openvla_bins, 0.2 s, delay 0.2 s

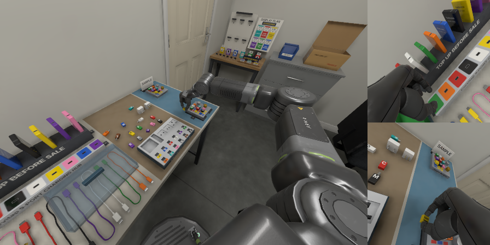R 6 -88 719, -5 69 72, -64 -57 51, 3, tips 15 34 124, 16 60 126, 7 44 67, -10 41 60, -21 41 54. L -576 267 237, -5 70 71, 64 57 -51, 10, tips 15 -29 124, 16 -64 125, 6 -43 74, -10 -40 66, -21 -39 60. Base. Head -29 40. Camera 509, 5 -70 -72

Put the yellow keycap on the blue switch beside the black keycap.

150 132 128 129 117 117 0 128 128 128 128 128 128 128 128 128 128 128 128 128 128 128 128 128 128 128 128 128 26 128 128 128 128 128 128 128 128 128 128 128 128 128 128 128 128 128 128 128 128
